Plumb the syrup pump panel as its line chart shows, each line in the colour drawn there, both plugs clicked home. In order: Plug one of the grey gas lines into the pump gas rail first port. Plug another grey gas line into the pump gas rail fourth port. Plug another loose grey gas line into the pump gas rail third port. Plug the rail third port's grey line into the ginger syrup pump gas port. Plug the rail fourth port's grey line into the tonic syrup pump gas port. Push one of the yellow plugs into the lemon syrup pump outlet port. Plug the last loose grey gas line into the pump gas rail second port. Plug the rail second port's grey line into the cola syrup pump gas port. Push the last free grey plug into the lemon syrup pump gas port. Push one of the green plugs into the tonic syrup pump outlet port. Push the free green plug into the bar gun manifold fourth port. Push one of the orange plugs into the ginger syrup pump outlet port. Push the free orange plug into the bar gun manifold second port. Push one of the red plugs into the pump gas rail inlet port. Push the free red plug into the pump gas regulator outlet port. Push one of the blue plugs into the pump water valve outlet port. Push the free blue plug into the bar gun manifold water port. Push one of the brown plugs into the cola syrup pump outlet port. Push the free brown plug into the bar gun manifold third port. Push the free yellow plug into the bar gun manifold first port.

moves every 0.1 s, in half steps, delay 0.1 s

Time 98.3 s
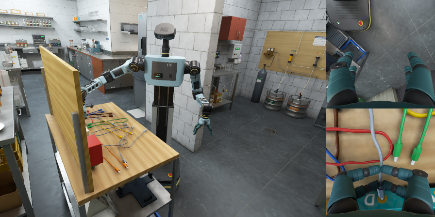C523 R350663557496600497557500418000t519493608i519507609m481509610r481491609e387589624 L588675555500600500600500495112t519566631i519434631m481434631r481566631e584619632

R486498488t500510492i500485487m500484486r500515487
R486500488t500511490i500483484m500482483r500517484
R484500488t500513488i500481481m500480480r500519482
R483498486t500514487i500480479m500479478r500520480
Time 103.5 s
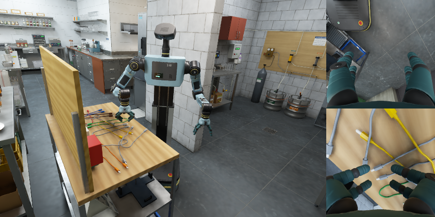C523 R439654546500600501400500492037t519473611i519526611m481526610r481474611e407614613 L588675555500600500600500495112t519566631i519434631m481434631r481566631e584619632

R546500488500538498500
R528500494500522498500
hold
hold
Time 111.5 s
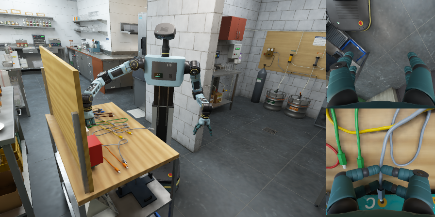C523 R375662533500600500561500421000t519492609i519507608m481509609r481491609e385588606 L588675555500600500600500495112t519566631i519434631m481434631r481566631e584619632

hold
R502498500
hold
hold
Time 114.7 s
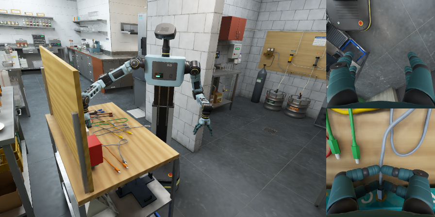C523 R369663527498600499561501421000t519492609i519507608m481509609r481491609e388591600 L588675556500600500600500495112t519566631i519434631m481434631r481566631e584619631

R509500506
R509500506
hold
hold
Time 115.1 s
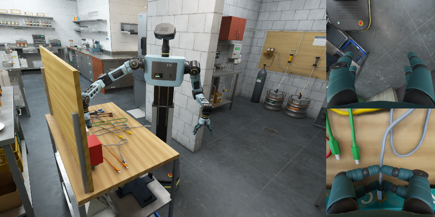C523 R370663528498600499561500421000t519492609i519507608m481509609r481491609e387591601 L587675555500600500600500495112t519566631i519434631m481434631r481566631e584619631

hold
Rt500513488i500482482m500480480r500520480
R503500503t500504495i500492492m500490490r500510490
R503498503t500489500i500509500m500507499r500492499
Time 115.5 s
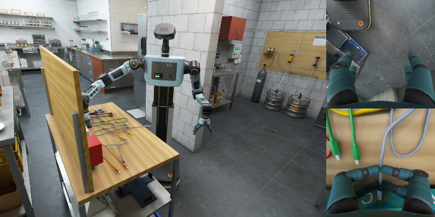C523 R370663528499600500561500421000t519492609i519508608m481509609r481491609e387591601 L587675555500600500600500495112t519566631i519434631m481434631r481566631e584619632

Rt500482503i500518503m500517502r500483502
Rt500481504i500521504m500519503r500481503
R503496503500500500500t500489502m500513502r500487502
R501494502t500497500i500506501m500505501r500495501
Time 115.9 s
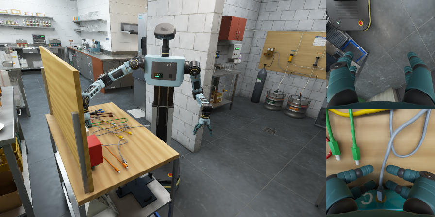C523 R370663528499600500561501421022t519480610i519518609m481518610r481482609e388591601 L588675555500600500600500495112t519566631i519434631m481434631r481566631e584619632

R503490503i500501500m500501500
R507480506
R516468512
R536458529
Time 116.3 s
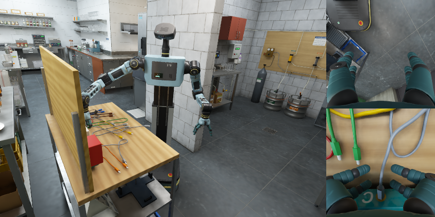C523 R370662528499600500561501421037t519474611i519526611m481527611r481473611e387590601 L588675555500600500600500495112t519566631i519434631m481434631r481566631e584619632

R558456549500500498500
R570464558
R569474556
R556482542503500497500
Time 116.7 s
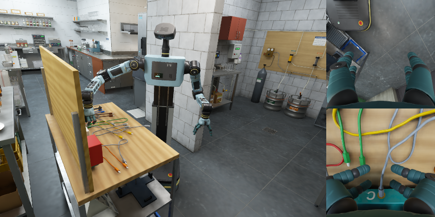C523 R377656534499600499561500421037t519474611i519526611m481526611r481473611e383583609 L588675555500600500600500495112t519566631i519434631m481434631r481566631e584619632

R542488531
R526492519
R514496512
hold
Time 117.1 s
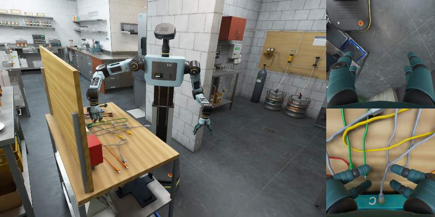C523 R385653540500600500561501421037t519474611i519526611m481526611r481473611e380576613 L588675555500600500600500495112t519566631i519434631m481434631r481566631e584619631

hold
hold
hold
hold
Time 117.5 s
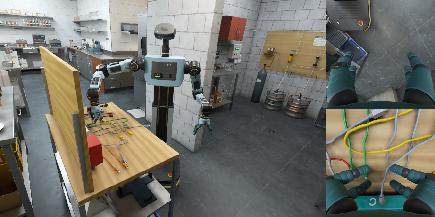C523 R386653540500600501561500421037t519474611i519526611m481526611r481473611e380575613 L588675555500600500600500495112t519566631i519434631m481434631r481566631e584619632

hold
R504498501
hold
hold
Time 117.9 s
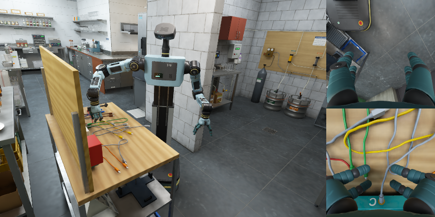C523 R386653540500600501561500421037t519474611i519526611m481526611r481473611e380575613 L588675555500600500600500495112t519566631i519434631m481434631r481566631e584619632

hold
hold
Re509532513
Re522566520
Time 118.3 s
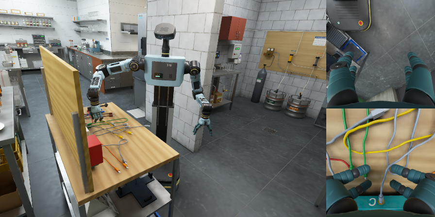C523 R386653540500600501561500421037t519474611i519526611m481526611r481473611e380575613 L588675555500600500600500495112t519566631i519434631m481434631r481566631e584619632

Re539600526
Re553612519
Re563616511
Re574612501
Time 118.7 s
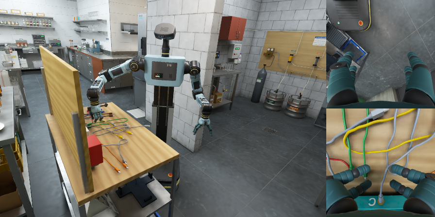C523 R386653540501600500561500421037t519474611i519526611m481526611r481473611e385588616 L588675555500600500600500495112t519566631i519434631m481434631r481566631e584619632

Re580604491
Re587596480
Re587584472
Re566558475
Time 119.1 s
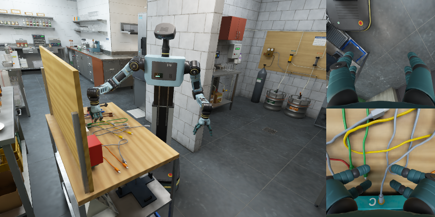C523 R386653540501600500561499421037t519474611i519526611m481526611r481473611e398606615 L588675555500600500600500495112t519566631i519434631m481434631r481566631e584619632

hold
hold
R501498502
hold
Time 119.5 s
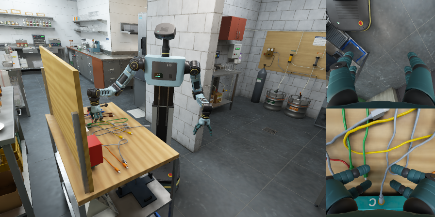C523 R386653540501600501561500421037t519474611i519526611m481526611r481473611e406613612 L588675555500600500600500495112t519566631i519434631m481434631r481566631e584619632

hold
R517498504500484500500
R535500508500466500500e489490520
R562500515500440500500e477482534
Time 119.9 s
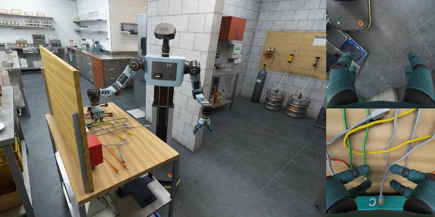C523 R386653541500600501562500422037t519474611i519526611m481526611r481473611e406613613 L588675555500600500600500495112t519566631i519434631m481434631r481566631e584619632

R581500522500422500500
R595500525500410498500
R601500526500406498500
R601500526500404498500
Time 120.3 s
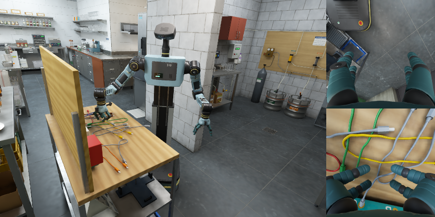C523 R398653543499600501587501451037t519474611i519526611m481526611r481473611e403610618 L588675555500600500600500495112t519566631i519434631m481434631r481566631e584619631

R601500526500402498500
R601500526500402498500
R601500526500402498500e485484501
R601500524501404496500e487488493
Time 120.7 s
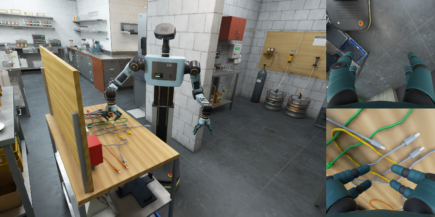C523 R414653547498600500600502505037t519474611i519526611m481526611r481473611e399607621 L588675555500600500600500495112t519566631i519434631m481434631r481566631e584619631

R601500524501404496500e489492485
R601500524500404498500e489494477
R601500526500402498500e495498470
R599500526500402498500e500504465
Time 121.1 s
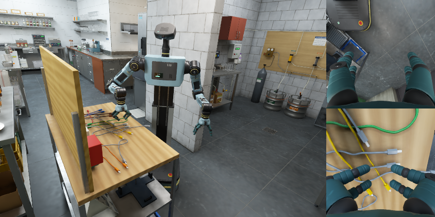C523 R431654551499600500583501556037t519474611i519526611m481526611r481473611e397605619 L588675555500600500600500495112t519566631i519434631m481434631r481566631e584619631

R599500524500402498500e507510461
R601500524500402498500e515516456
R601500524500404498500e523520454
R601500524500404498500e528524451
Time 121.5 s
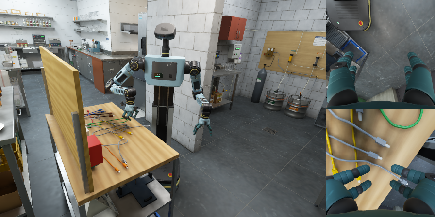C523 R447654555499600500540501592037t519474611i519526611m481526611r481473611e398607613 L588675555500600500600500495112t519566631i519434631m481434631r481566631e584619632

R597500523500406498500e535524451
R585500523500416498500e534522455
R571500519500428498500e530518462
R554500515500446498500
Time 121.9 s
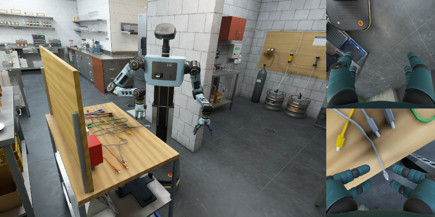C523 R463654559499600500487500599037t519474611i519526611m481526611r481473611e404611605 L588675555500600500600500495112t519566631i519434631m481434631r481566631e584619632

R541498510500460498500e513504470
R523498506e505498479
R511498505500490498500
R503500503
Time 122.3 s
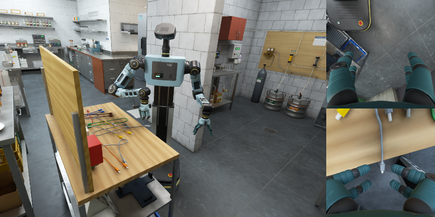C523 R471654561499600500462500592037t519474611i519526611m481526611r481473611e407612599 L588675555500600500600500495112t519566631i519434631m481434631r481566631e584619632

hold
hold
hold
hold
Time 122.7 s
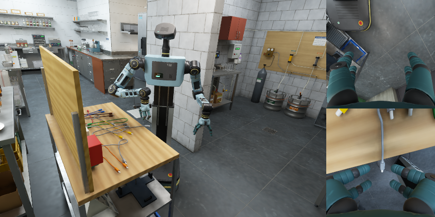C523 R472654561500600500460500592037t519474611i519526611m481526611r481473611e407612599 L588675555500600500600500495112t519566631i519434631m481434631r481566631e584619632

hold
R498500501
hold
hold
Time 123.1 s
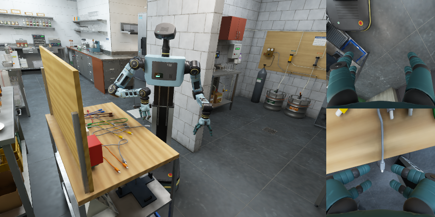C523 R472654561500600500461500592037t519474611i519526611m481526611r481473611e407612599 L588675555500600500600500495112t519566631i519434631m481434631r481566631e584619632

hold
R493516502t500503498i500497498m500497498r500503498
R485534501
R475556500500502498500t500504499i500496499m500496499r500503499
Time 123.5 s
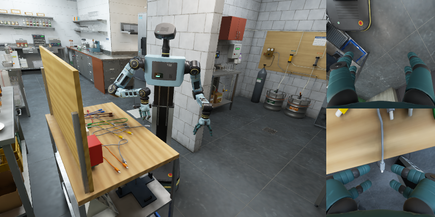C523 R471655561500600500461500592036t519474610i519526610m481526610r481474611e406612599 L588675555500600500600500495112t519566631i519434631m481434631r481566631e584619632

R471568499t500505500i500495500m500495500r500504500
R475568502t500505500i500495500m500495500r500505500
R483560502499502498500t500502499i500497498m500497498r500504498
R491546502t500506497i500491495m500491495r500510495
